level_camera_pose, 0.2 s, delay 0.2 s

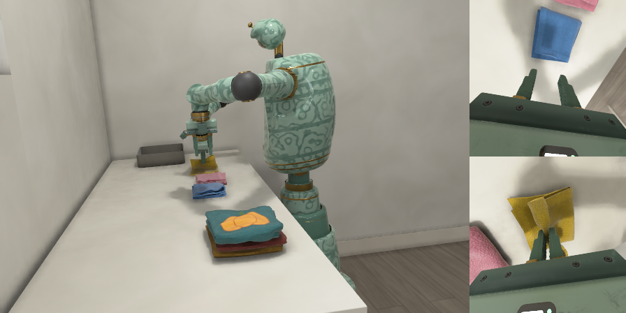R -174 416 1848, -3 93 36, -11 -36 93, 7. L -136 302 1476, 0 100 0, 99 0 14, 41. Base. Camera 1282, -1 22 98, 100 6 0
R457604712497593536489464593007 L466575619500600500599500514041 B500500500

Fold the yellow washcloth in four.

R457611708495589546490454588004
